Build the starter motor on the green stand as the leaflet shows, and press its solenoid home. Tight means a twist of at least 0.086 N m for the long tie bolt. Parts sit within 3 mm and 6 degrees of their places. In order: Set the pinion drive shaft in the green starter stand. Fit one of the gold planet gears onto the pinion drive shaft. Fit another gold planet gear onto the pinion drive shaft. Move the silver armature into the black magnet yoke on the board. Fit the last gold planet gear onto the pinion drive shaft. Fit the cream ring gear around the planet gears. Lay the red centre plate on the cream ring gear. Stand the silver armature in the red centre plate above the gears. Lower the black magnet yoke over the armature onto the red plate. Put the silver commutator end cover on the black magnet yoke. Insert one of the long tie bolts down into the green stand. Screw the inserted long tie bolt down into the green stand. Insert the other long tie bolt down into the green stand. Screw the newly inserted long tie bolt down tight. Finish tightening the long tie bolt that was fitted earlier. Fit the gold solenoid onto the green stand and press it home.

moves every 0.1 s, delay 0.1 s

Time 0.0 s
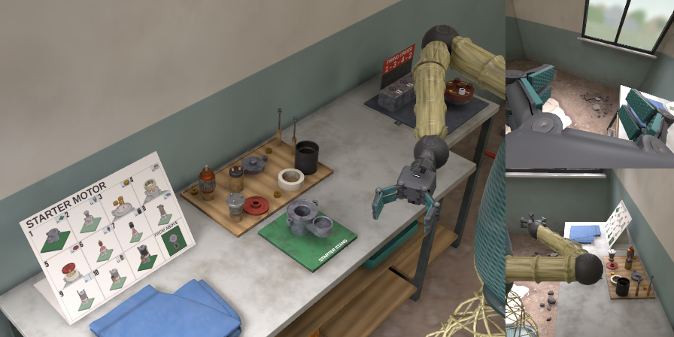C538 R580754524452517414414510550112e638730689

hold
B500500503
B500500511
B500500523
R499500499 B500500534
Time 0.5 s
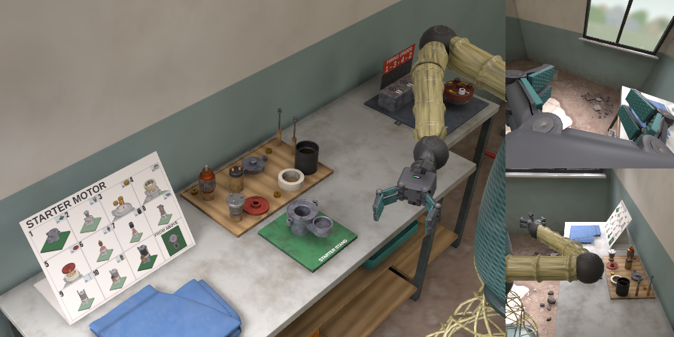C538 R580754520455517412412510547112e633730687

B500500544
R500500499 B500500554
B500500562
B500500568
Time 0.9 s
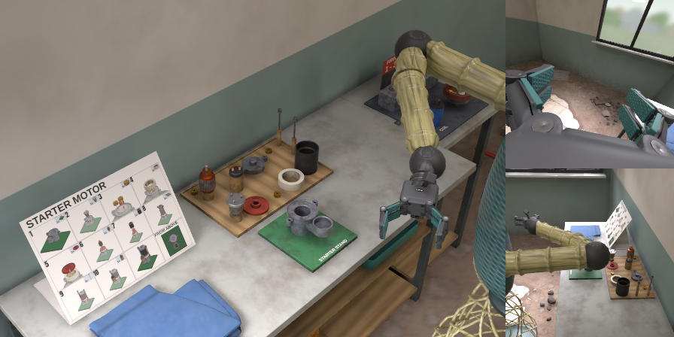C538 R584754504470517406406510532112e609730677

R500500499 B500500572
B500500575
B500500577
R500500499 B500500577
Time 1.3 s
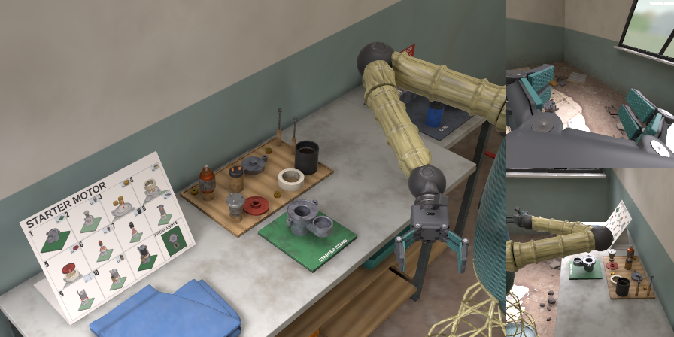C538 R593754482492517402401510510112e578730656

B500500575
B500500571
B500500566
B500500559
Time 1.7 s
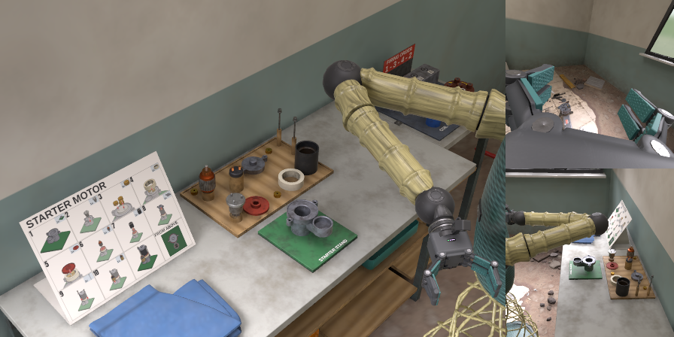C538 R607754463514517402401510488112e554730630

B500500551
R500500501 B500500541
B500500531
B500500519
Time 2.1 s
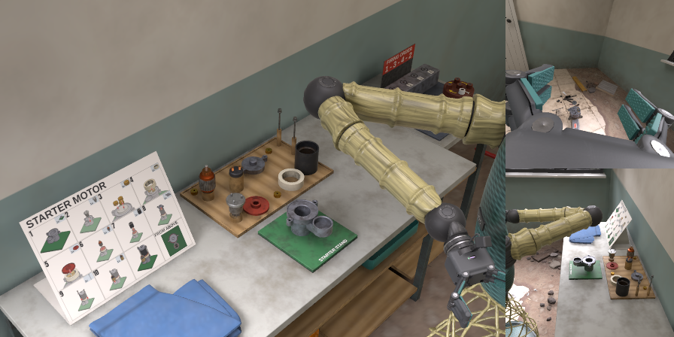C538 R617754453526517405404510475112e543730612

B500500508
R500500501
hold
hold
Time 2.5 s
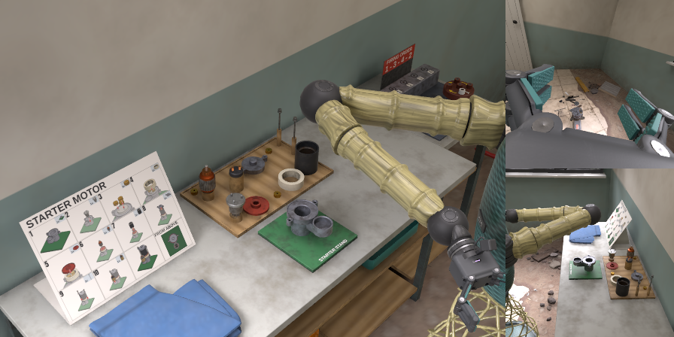C538 R618754453528517406404510474112e541730610

hold
R494502506
R487504514
R479506524501501500500
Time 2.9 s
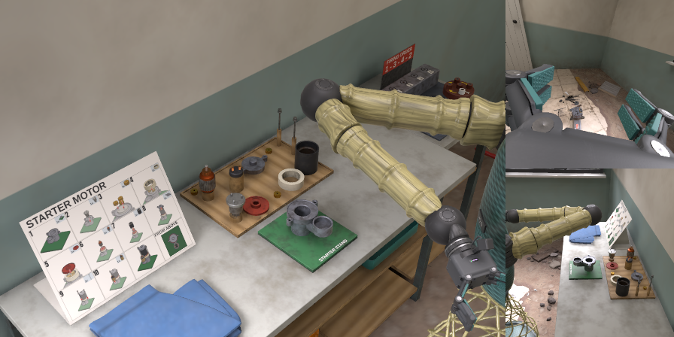C538 R615755456528517405404510474112e542730615

R472508531501503499500
R468510536503505498500
R466511538504507498496
R465510537505509498500
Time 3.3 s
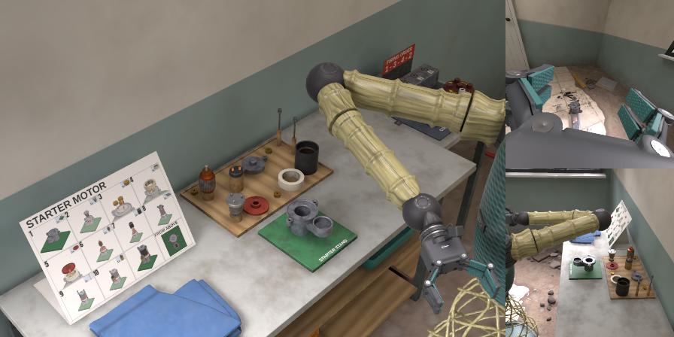C538 R601759471521520404403513481111e549728638

R465511537507511497494
R465511537508512496500
R465511537508513496500
R464511537508513497500
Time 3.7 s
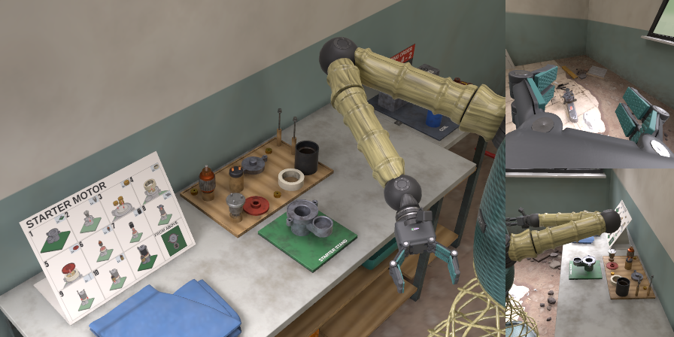C538 R585764487505529405402519500105e560719657

R464512538508513497495
R464512538508513496500
R464511538508513496500
R464511537508513497500
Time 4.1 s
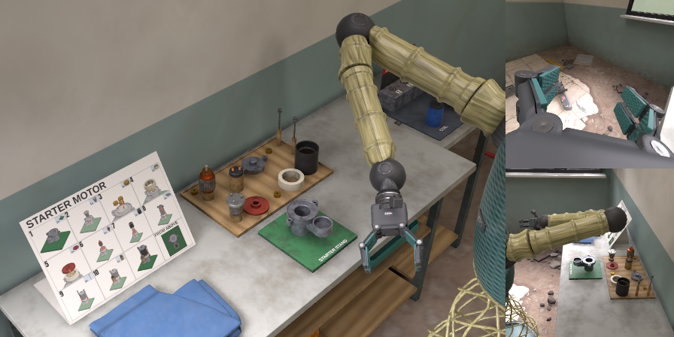C538 R569769504489540409405524521100e573707670

R464511537508514497495e525465512
R464512538508514496500e524463508
R464512538509513496500e523465505
R464511538509513496500e521466501
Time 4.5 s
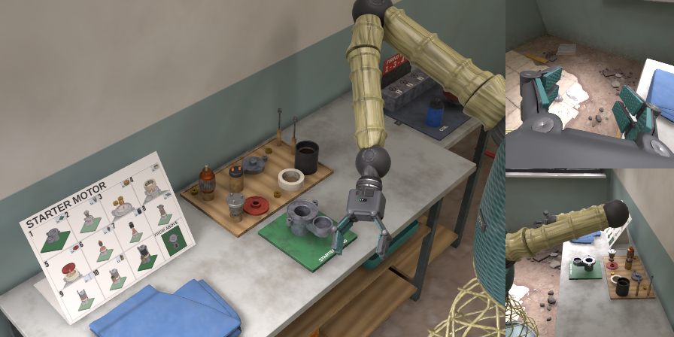C538 R553775521475550417413525542095e584694676

R464511538509514497495e518465498
R464511538509513497500e515466494
R464511538508513496500e513467490
R464512539508514496500
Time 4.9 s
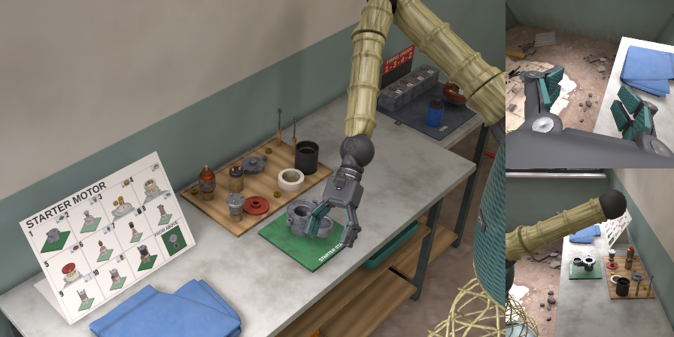C538 R537779538463560429424524561090e591681676

R464512539509514497495
R464511538509513496500
R464511538509513496500
R464511539509514497500
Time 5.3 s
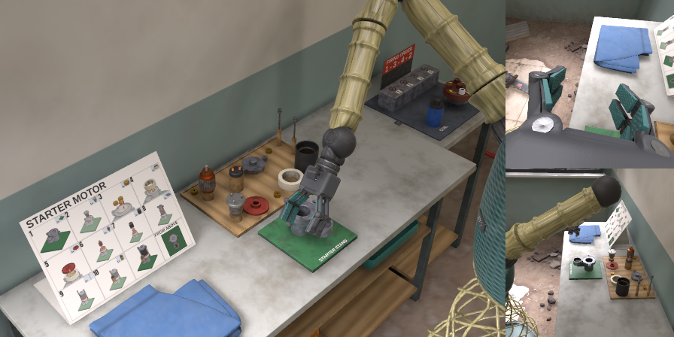C538 R522785555454570445439520577085e594669669

R464511539509514497495
R464511539508513496500
R464511539508513496500
R464510539509514497500
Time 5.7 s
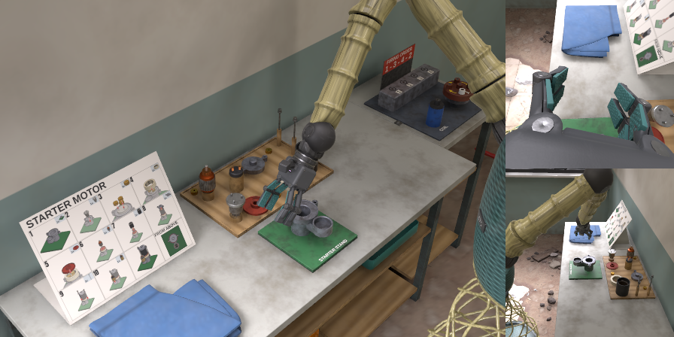C538 R506790572450578463456514589080e592659656

R465511539509514497496e485476448
R465511539508513496500e482478441
R464510538508512497500e480483437
R464510538507511498500e478490437
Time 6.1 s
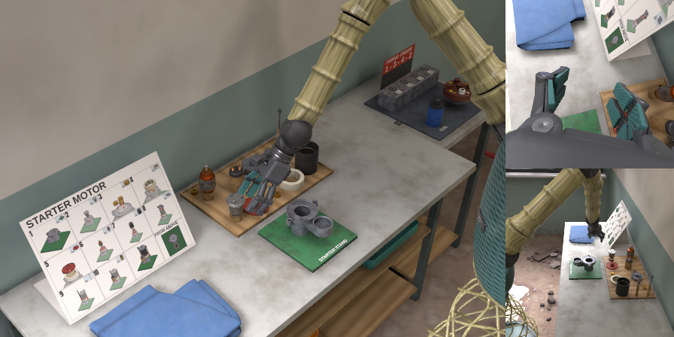C538 R490795589449584481474506596076e585651633

R464510539506509498500e476497438
R465509537505506499500e476505447
R468508533504503499500e478511459
R474506527502502500500e482512474
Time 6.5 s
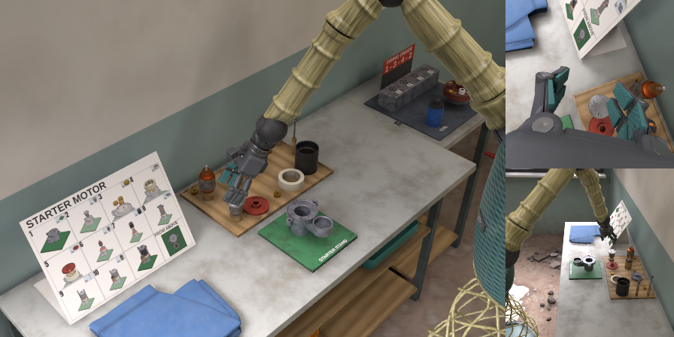C538 R476799605450586491483501599076e576652611

R483505517e488510487
R491502507e494505496
hold
R500499500
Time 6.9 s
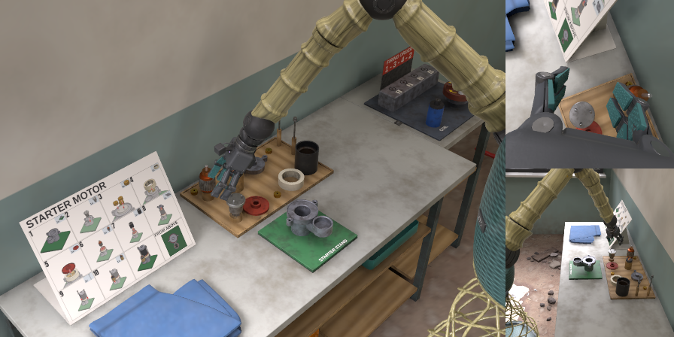C538 R471800610449586492484501599076e572655607

hold
R501500501
R506502501
R511505502
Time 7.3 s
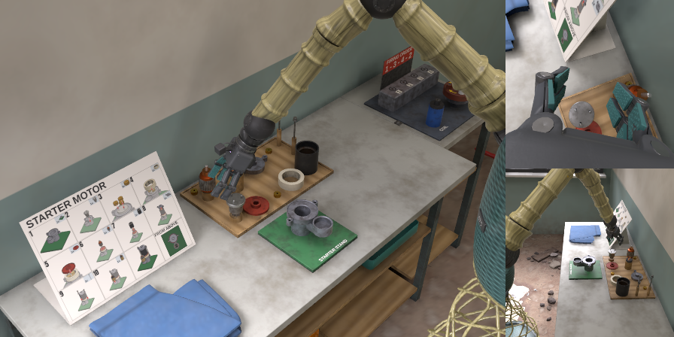C538 R472801610449586492484500599076e573655610

R518510505
R522514506
R517518504
R508521502
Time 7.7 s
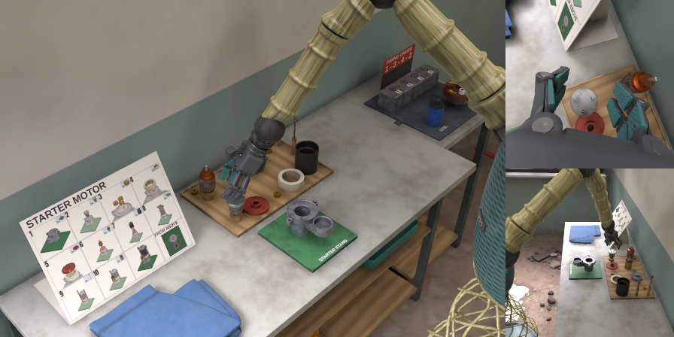C538 R480807613449586492485500599076e577658631

R502518499
R501512499
R501505499
hold
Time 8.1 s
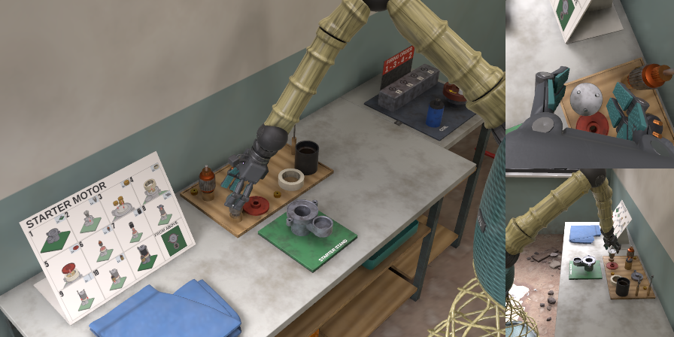C538 R480812613449586492485500599076e575664639

R500500500
R500500500500500500470
hold
hold
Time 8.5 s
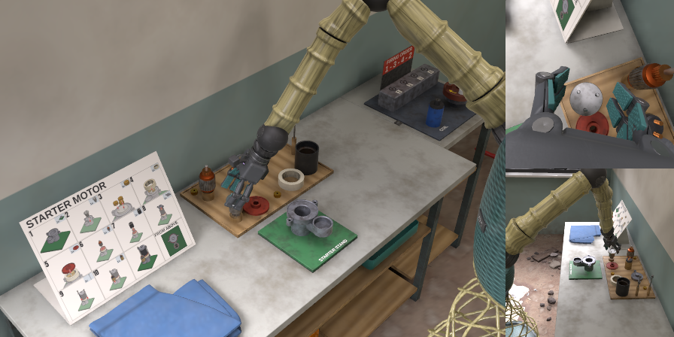C538 R480812613449586492485500599063e576665640

hold
hold
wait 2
R500500499
R500500498
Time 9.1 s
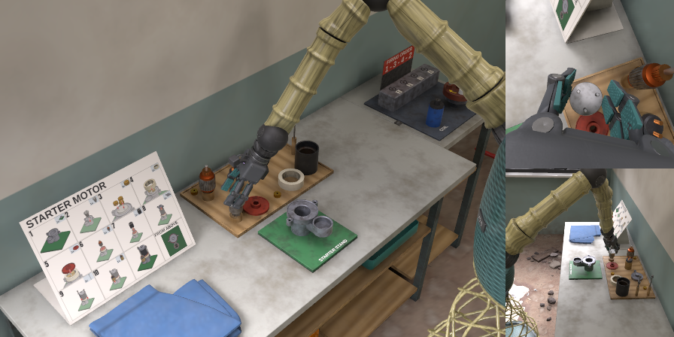C538 R480812613449586492485500599057e575664639

hold
hold
hold
R500490499
R501479499
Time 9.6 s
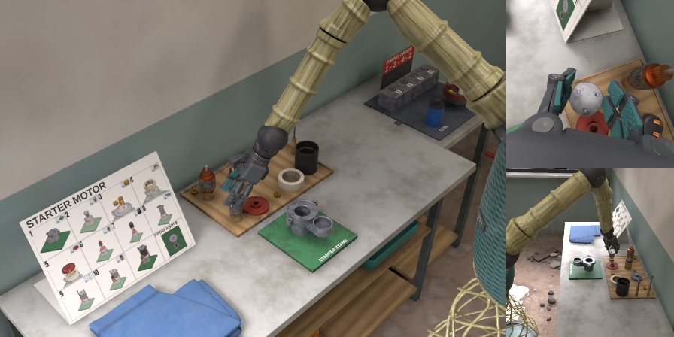C538 R480812612449586492484500599057e576663638

R507464497
R516455494
R530461491
R543472488
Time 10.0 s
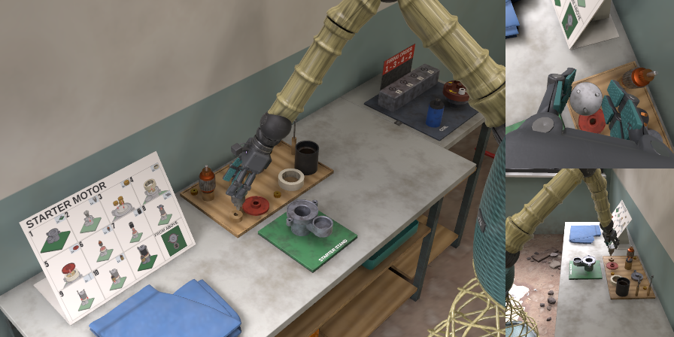C538 R485797611449586492484500599057e585648627

R550479488e539479524
R551481487e539481521
R552481485e538483519
R552483484500500499500e537485517
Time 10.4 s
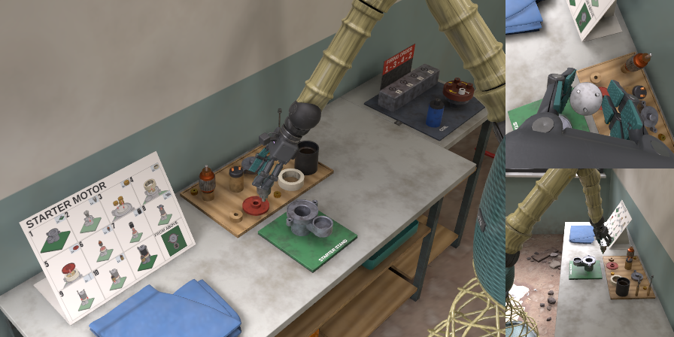C538 R507788606449585492485500599057e603640640

R550490486e531493523
R546500488e523503528
R531509491e508513528
R516515494e496518523
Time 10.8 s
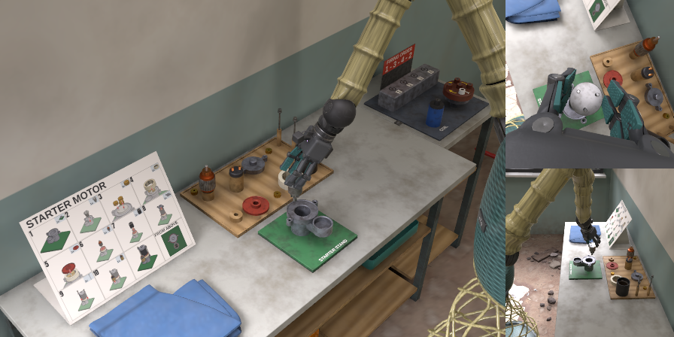C538 R527786601449586492485500599057e612641652

R505511497e494512512
Re498504503
hold
hold
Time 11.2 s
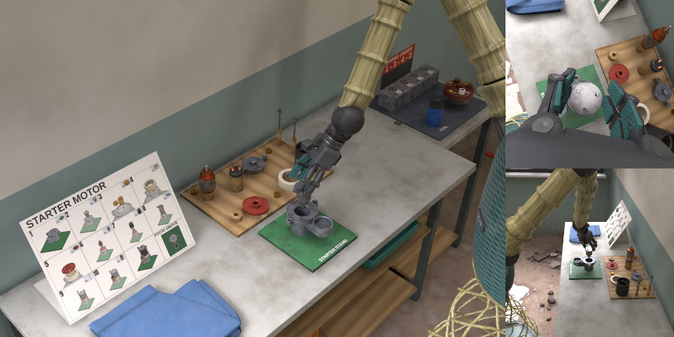C538 R529789600449586492485500599057e611644656

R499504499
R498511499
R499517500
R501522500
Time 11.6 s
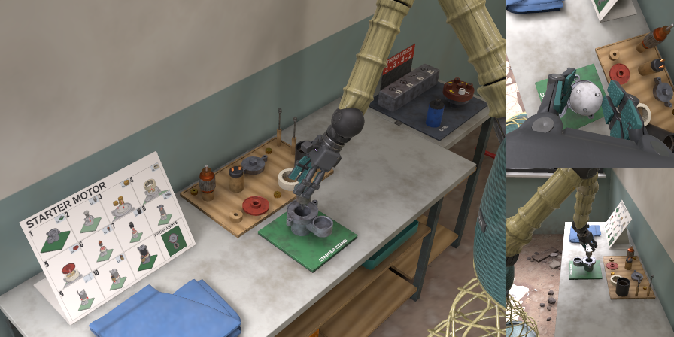C538 R529793600449586492485500599057e607649659

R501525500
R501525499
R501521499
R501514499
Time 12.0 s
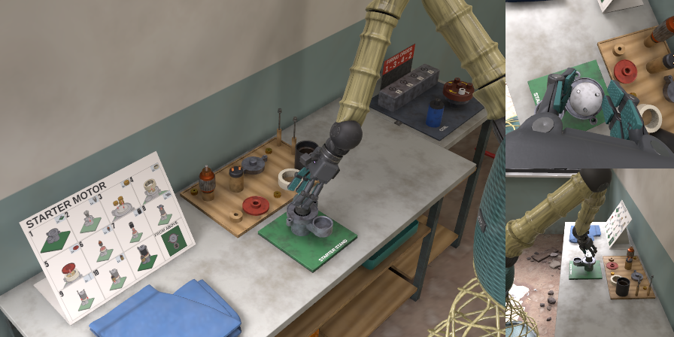C538 R529804600449586492485500599057e600661667

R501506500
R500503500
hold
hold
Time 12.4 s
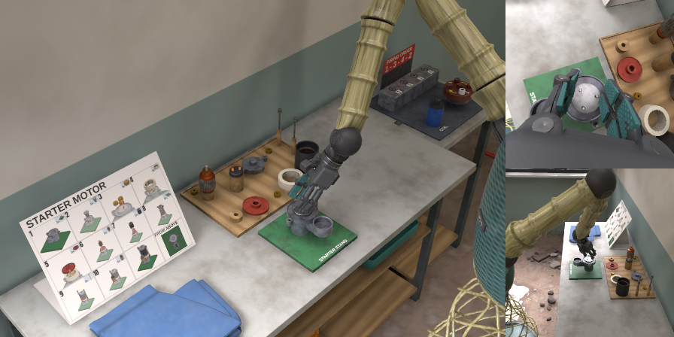C538 R529807600449586492485500599046e599664668

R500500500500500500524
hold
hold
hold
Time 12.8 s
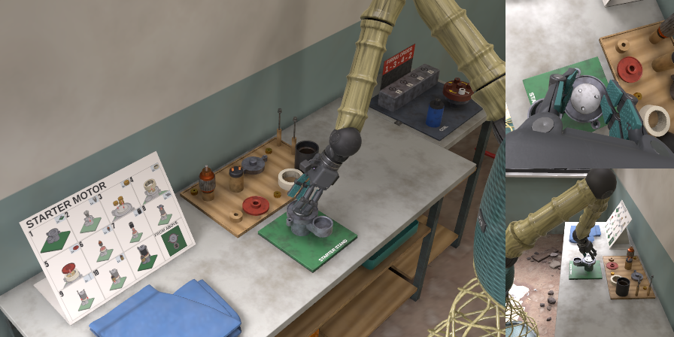C538 R529807600449586492485500599071e598664668

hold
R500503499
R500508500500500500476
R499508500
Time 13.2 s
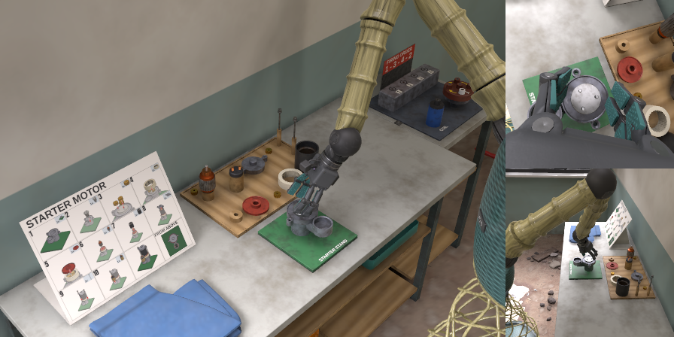C538 R529808600449586492485500599070e597665669

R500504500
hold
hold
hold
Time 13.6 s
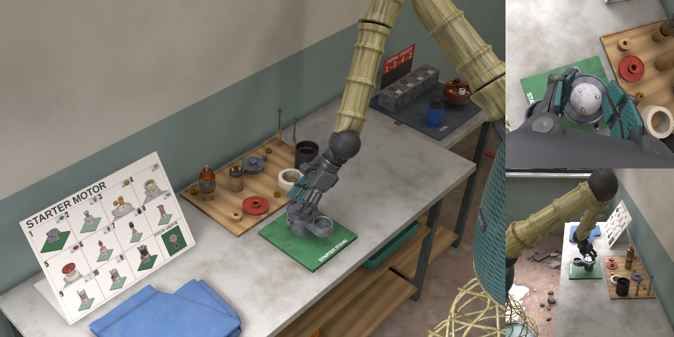C538 R529810600449586492485500599057e597666669

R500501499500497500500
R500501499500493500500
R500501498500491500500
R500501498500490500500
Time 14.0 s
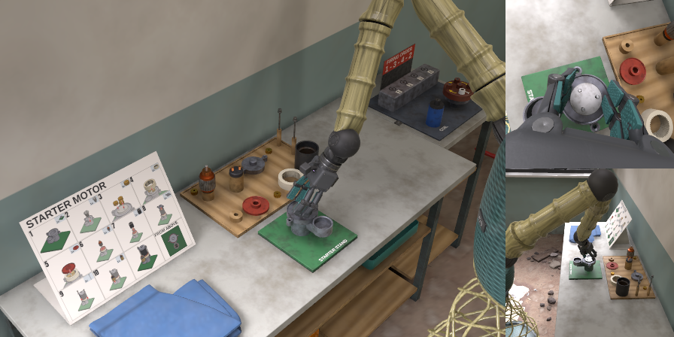C538 R529810600450586488477500597057e598665669

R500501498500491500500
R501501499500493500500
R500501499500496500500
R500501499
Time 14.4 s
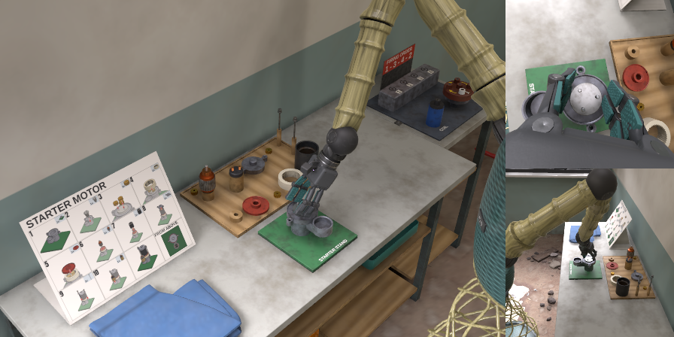C538 R529810600452586483467500594057e599664669

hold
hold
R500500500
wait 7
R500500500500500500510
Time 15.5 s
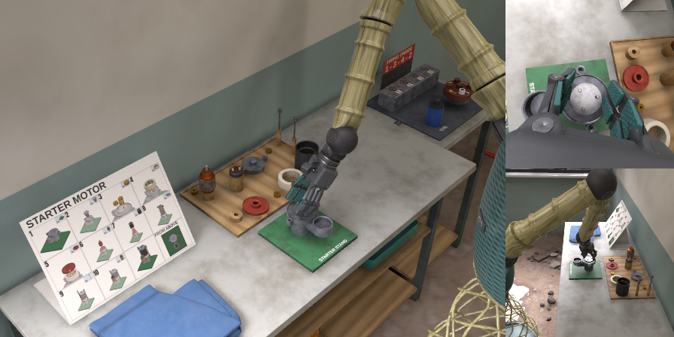C538 R529810600452586483467500594057e599664669

R500500500500500500507
hold
hold
hold
